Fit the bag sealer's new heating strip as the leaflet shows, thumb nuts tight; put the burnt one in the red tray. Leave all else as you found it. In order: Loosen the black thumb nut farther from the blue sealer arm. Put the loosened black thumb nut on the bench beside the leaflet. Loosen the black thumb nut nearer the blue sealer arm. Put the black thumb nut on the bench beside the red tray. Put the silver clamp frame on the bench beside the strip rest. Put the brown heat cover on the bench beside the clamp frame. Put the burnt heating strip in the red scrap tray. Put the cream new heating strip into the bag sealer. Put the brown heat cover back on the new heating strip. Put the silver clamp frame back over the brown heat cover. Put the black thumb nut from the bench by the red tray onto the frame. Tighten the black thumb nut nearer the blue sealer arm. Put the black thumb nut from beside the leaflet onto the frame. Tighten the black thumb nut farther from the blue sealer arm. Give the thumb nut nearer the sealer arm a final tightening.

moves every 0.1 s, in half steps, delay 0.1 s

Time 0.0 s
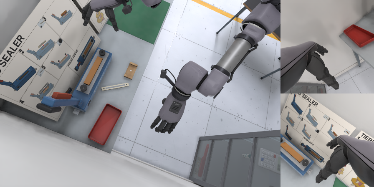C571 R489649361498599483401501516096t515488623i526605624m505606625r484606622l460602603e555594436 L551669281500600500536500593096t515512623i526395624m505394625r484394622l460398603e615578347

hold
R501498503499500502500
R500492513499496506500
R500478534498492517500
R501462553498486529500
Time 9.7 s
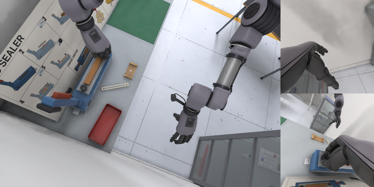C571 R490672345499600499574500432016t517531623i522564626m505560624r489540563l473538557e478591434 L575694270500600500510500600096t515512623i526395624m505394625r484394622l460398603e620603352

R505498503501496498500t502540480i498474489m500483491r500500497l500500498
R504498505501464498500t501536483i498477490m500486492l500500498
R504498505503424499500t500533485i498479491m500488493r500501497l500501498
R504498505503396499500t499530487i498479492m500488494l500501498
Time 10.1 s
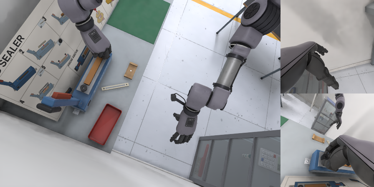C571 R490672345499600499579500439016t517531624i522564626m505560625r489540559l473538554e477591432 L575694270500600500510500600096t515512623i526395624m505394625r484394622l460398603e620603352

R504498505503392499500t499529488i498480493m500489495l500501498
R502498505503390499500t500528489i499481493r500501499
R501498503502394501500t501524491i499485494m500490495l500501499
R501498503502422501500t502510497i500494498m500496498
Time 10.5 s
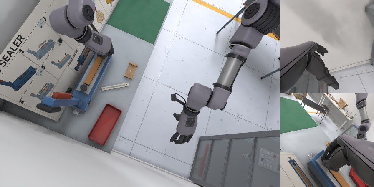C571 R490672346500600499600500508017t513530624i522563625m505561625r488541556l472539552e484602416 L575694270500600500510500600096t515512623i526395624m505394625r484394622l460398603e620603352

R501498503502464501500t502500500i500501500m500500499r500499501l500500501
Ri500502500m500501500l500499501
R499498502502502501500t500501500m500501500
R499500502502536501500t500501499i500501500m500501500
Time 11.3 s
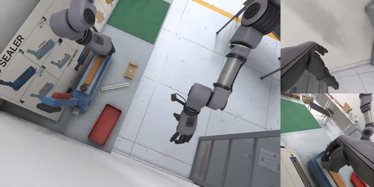C571 R490672346499600500600501499025t515526624i522568625m505565625r488541557l473539552e483601417 L575694270500600500510500600096t515512623i526395624m505394625r484394622l460398603e620603352

Rt500496501m500506501r500500506l500499505
R502498496498508499500
Rr500500503l500500502
Rt500501500m500499500
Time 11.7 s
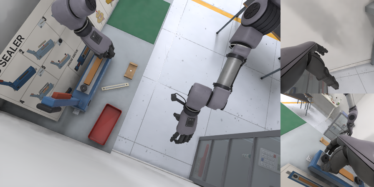C571 R490672346500600500594500465040t515519624i523574625m505574626r489540564l473538558e478594426 L575694270500600500510500600096t515512623i526395624m505394625r484394622l460398603e620603352

hold
hold
R509502482500502500500
R521502466
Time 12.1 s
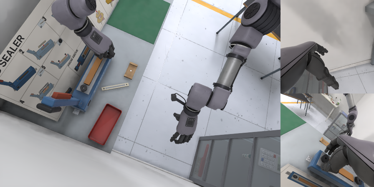C571 R491672346500600500594500465039t515520624i523574625m505573626r489540566l473538559e478594426 L575694270500600500510500600096t515512623i526395624m505394625r484394622l460398603e620603352

R529500463500502500500
R529500475
R534500491t501504500
R539500503t502506500
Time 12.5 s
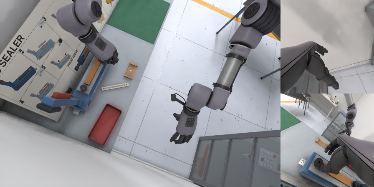C571 R495672339500600500593500464044t513515625i523574625m505573626r489540566l473538559e484601422 L575694270500600500510500600096t515512623i526395624m505394625r484394622l460398603e620603352

R534502521t504508500
R521502534t504505500
R502502542t508505500
R486502543t510502500
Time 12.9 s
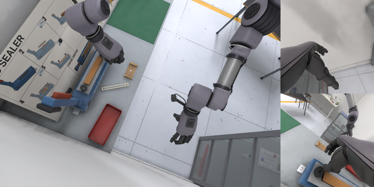C571 R500672341500600499593500464037t508521624i523574625m505573626r489540566l473538559e487602425 L575694270500600500510500600096t515512623i526395624m505394625r484394622l460398603e620603352

R471500525500502500500t506498500
R466500509t502497500
R467500494t499495501
R474500481t498495501
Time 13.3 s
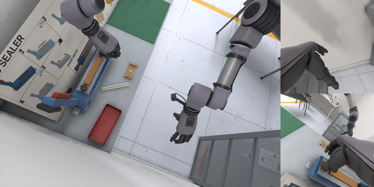C571 R496672347500600500593500463034t520525624i523574625m505573626r489540566l473538559e481596428 L575694270500600500510500600096t515512623i526395624m505394625r484394622l460398603e620603352

R482498470t496494501
R495498463t493494500
R513498464t491498500
R526500473t493503499
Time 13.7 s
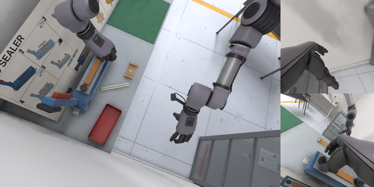C571 R493672342500600500593500463044t517515625i523574625m505573626r489540566l473538559e481598424 L575694270500600500510500600096t515512623i526395624m505394625r484394622l460398603e620603352

R535500489t496506499
R537500504t499507499
R531500519t503507500
R520502531t505505500
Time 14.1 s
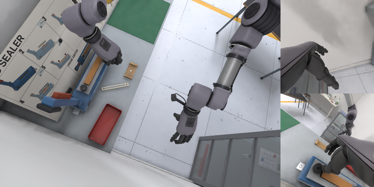C571 R499672340500600500593500463040t509519624i523574625m505573626r489540566l473538559e486602422 L575694270500600500510500600096t515512623i526395624m505394625r484394622l460398603e620603352

R502502539t507503501
R485502540t508500501
R472500523t505497501
R464500508t503494501
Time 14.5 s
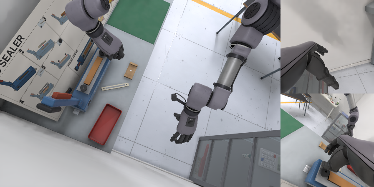C571 R499672347500600500593500463033t516526624i523574625m505573626r489540566l473538559e484599428 L575694270500600500510500600096t515512623i526395624m505394625r484394622l460398603e620603352

R465500493t500493501
R469500481t497491501
R480498469t494490501
R496498461t493493500
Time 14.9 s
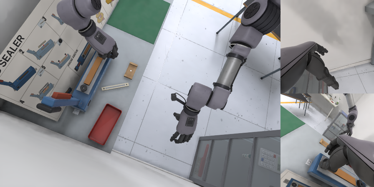C571 R493672346500600500593500463038t521521625i523574625m505573626r489540566l473538559e480596427 L575694271500600500510500600096t515512623i526395624m505394625r484394622l460398603e620603352

R512498465t492498500
R525500475
R532500490t497505500
R536500501t500505500
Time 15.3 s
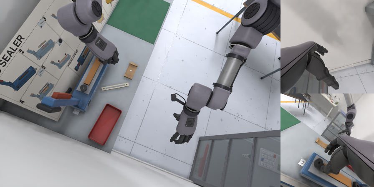C571 R495672340500600500593500463045t513514625i523574625m505573626r489540566l473538559e484600422 L575694270500600500510500600096t515512623i526395624m505394625r484394622l460398603e620603352

R531500519t502508499
R523500533t505509499
R503502540t508508499
R485504540t509503500
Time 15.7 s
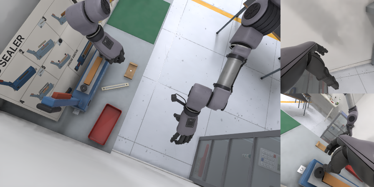C571 R501671341500600499593500464037t508521623i523574625m505573626r489540566l473538559e487602425 L575694270500600500510500600096t515512623i526395624m505394625r484394622l460398603e620603352

R469500524t506499501
R463500510t503495502
R456500497t500494502
R453500491t497491502
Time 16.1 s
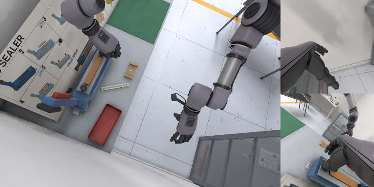C571 R497672347500600500593500463030t520528623i523574625m505573626r489540566l473538559e481596428 L575694270500600500510500600096t515512623i526395624m505394625r484394622l460398603e620603352

R464498490t495491501
Rt495495500
Rt498499500
R502502501t499501500
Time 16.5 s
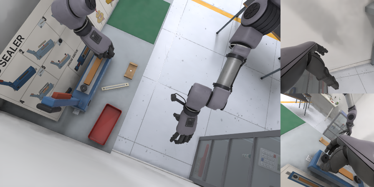C571 R490672346500600500593500463040t515519625i523574625m505573626r489540566l473538559e478594426 L575694270500600500510500600096t515512623i526395624m505394625r484394622l460398603e620603352

R502500496
R509500482
R521500468
R528502465
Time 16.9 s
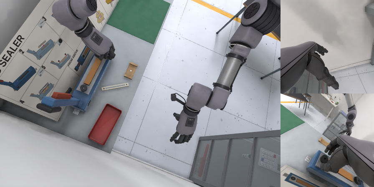C571 R492672344500600500593500463039t515520625i523574625m505573626r489540566l473538559e479595425 L575694270500600500510500600096t515512623i526395624m505394625r484394622l460398603e620603352

R530500473
R535500489t500506499
R538500502t501508499
R533500520t503509499
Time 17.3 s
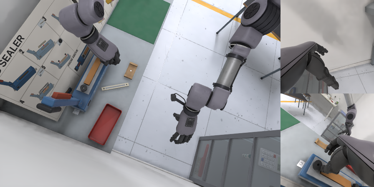C571 R497672339500600500593500463044t511515625i523574625m505573626r489540566l473538559e485602422 L575694270500600500510500600096t515512623i526395624m505394625r484394622l460398603e620603352

R522502535t505508499
R501502541t506504500
R484500534
R471498521t501498501
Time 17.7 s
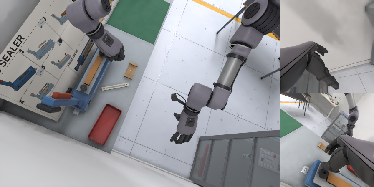C571 R500672345500600500593500463034t516525624i523574625m505573626r489540566l473538559e486601427 L575694270500600500510500600096t515512623i526395624m505394625r484394622l460398603e620603352

R467500507t499496501
R467502494t497493501
R472500480t497493500
R483498468t495493500
